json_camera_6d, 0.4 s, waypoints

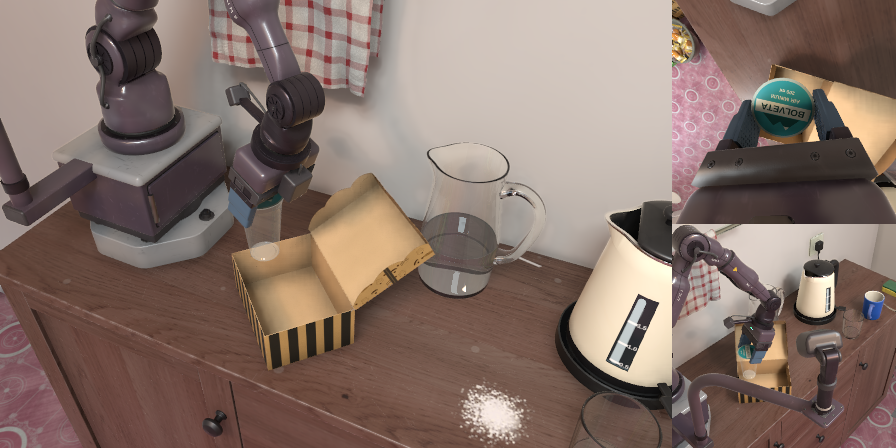R -96 -33 770, -29 55 78, 68 -46 57, 65. Camera 1442, 0 -78 -63
{"arm": {"position": [-0.096, -0.033, 0.770], "rotation": [-0.676, -0.697, 0.241, 0.679, -0.460, 0.572], "gripper": 0.065}}

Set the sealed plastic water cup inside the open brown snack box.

{"arm": {"position": [-0.097, -0.006, 0.789], "rotation": [-0.674, -0.696, 0.246, 0.681, -0.459, 0.570], "gripper": 0.061}}
